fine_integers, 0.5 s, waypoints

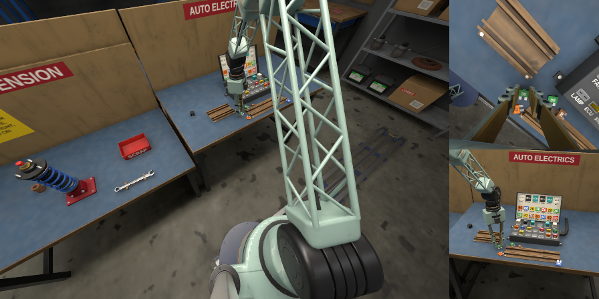R 851 26 886, -7 -13 -99, 90 -44 0, 28. Base. Camera 52 204 1584, 57 -5 -82, -9 -100 0
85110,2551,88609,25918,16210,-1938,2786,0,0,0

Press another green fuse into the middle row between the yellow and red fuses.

91590,-1511,96171,30605,15741,3923,1800,5,-2,-1
